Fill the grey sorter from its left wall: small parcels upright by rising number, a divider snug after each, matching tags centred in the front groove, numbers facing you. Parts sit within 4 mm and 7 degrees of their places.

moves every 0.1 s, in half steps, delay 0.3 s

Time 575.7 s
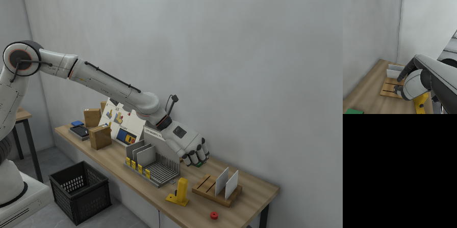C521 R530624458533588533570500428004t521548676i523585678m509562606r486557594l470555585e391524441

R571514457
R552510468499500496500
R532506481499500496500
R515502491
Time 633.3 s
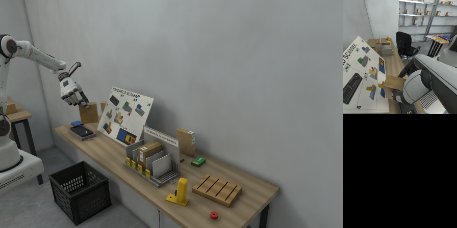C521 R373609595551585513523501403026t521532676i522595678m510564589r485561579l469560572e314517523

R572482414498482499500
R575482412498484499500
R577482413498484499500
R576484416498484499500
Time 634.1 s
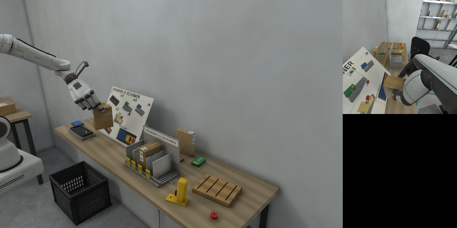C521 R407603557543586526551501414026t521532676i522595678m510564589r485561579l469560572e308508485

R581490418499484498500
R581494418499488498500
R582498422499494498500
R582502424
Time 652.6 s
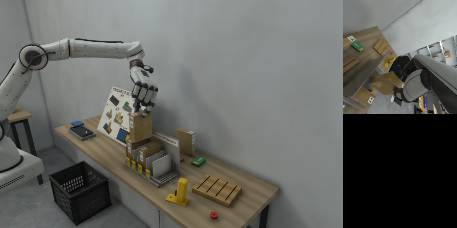C521 R467590500472591470569497427016t521542676i522594678m509564589r486561579l469560572e362529504

R529504477499500498500
R513498489
hold
hold
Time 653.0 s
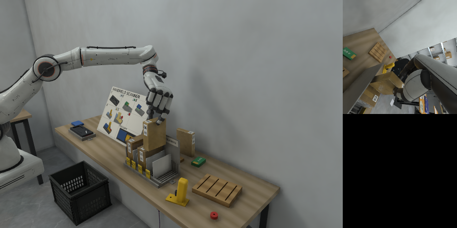C521 R482594489472591470568497427016t521542676i522594678m509564589r486561579l469560572e373540502

hold
hold
hold
hold
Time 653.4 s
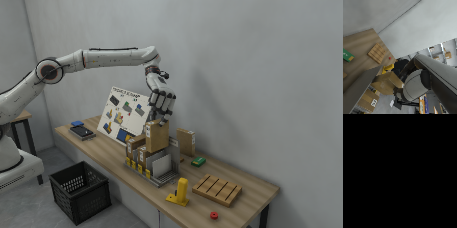C521 R484594487472591469568496427016t521542676i522594678m509564589r486561579l469560572e375542502

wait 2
R495498503
hold
R496496501
hold
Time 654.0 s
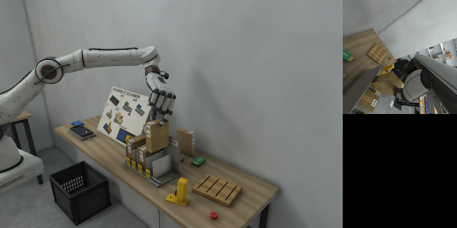C521 R484594488473591469568496427016t521542676i522594678m509564589r486561579l469560572e375541502

hold
R496498499
R492500498501500498500
R491502496
R491504496501500498500
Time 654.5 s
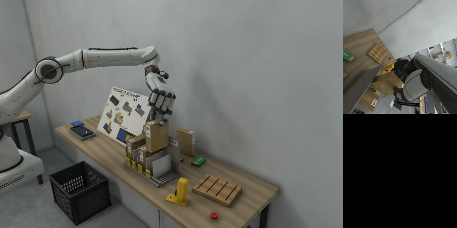C521 R484594488473591469568496427016t521542676i522594678m509564589r486561579l469560572e375541502

R495506497501502498500
R496506499
R496508499
R496508499
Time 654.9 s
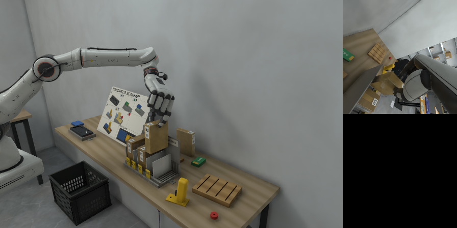C521 R483595487474591469568495427016t521542676i522594678m509564589r486561579l469560572e373539502

R496508499
R498508499
R498508499
R496508499
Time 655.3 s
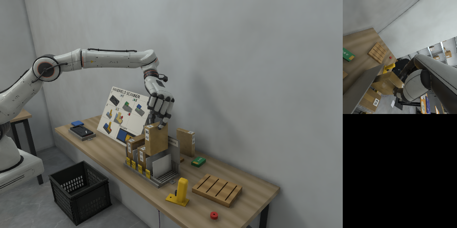C521 R482598487474592470568495426016t521542676i522594678m509564589r486561579l469560572e373539501

R496508499
R496508499
R498508499
R498508499
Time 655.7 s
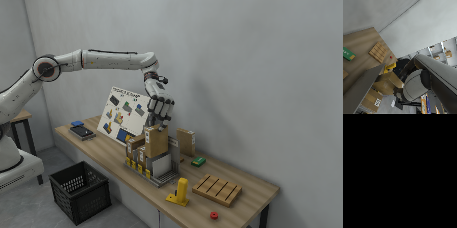C521 R483600487474592470568495426016t521542676i522594678m509564589r486561579l469560572e373539501

R496508499
R496508499
R498506499
R498508499
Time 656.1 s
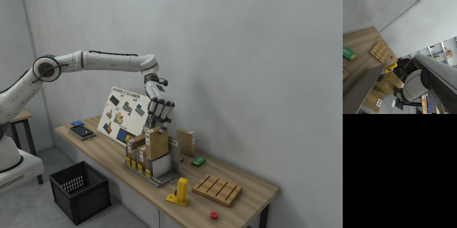C521 R483603487473592470568495426016t521542676i522594678m509564589r486561579l469560572e373539502

R496506499
R496502499
hold
hold
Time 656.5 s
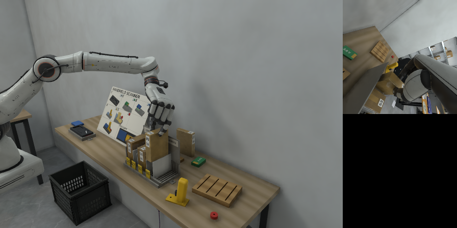C521 R483605487474592470568495426016t521542676i522594678m509564589r486561579l469560572e373539502

R496504501501500498500
R496516499
R496528499502500499500
R498538499503500497500
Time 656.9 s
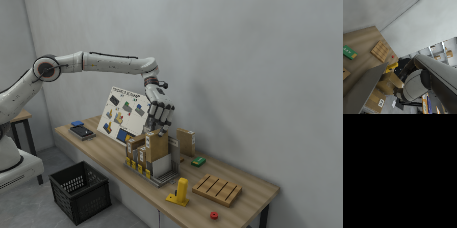C521 R483606487474592470568495426016t521542676i522594678m509564589r486561579l469560572e373539501

R498542501503500495500
R496540501503500495500
R496534499
R498526499503500497500
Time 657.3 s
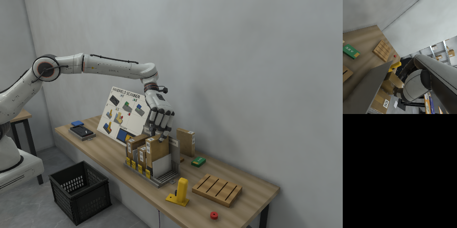C521 R483614487476593471568495426016t521542676i522594678m509564589r486561579l469560572e373539501

R498520499
R498512499500500500500
R498510499498500501500
R498508501
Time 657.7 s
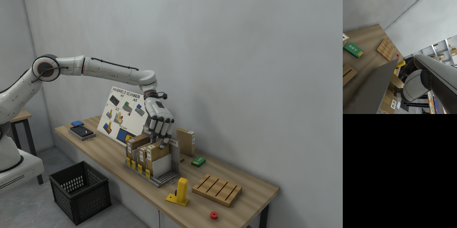C521 R483621487477594473567495426016t521542676i522594678m509564589r486561579l469560572e373539501

hold
hold
Rt501510498i502489498
R496500499t500503499i500496499
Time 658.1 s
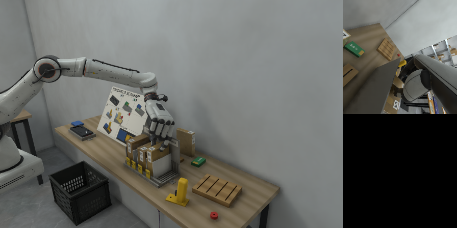C521 R483623488477593472567495426016t520542676i522594678m509564589r486561579l469560572e374540501

R496498499t500499500i500501500
Rt500498500
Rt500498500i500501500
Rt500497500i500502500
Rt500496500i500503500
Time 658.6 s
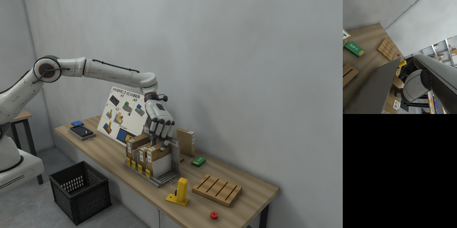C521 R483623487477593472567495426018t520541676i521596678m509564589r486561579l469560572e374540501

hold
Rt501496500i500499499
R498494499i500498500
R498484499
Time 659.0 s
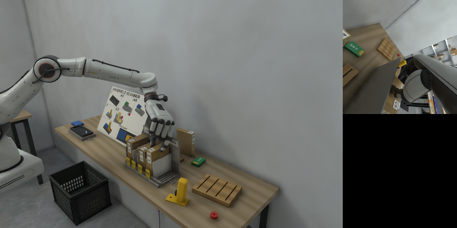C521 R483623487477593472567495426022t520538676i521598678m509564589r486561579l469560572e374540501

R498472499500498500500t501498500m500499504r500499502l500499502
R498462506500490500500t501499501i500501500m500499508r501495505l501497507
R501458513500480500500t501500501i500501500m500499508r500498509l501498505
R505460520501470498500t500501500r500499506l501498507
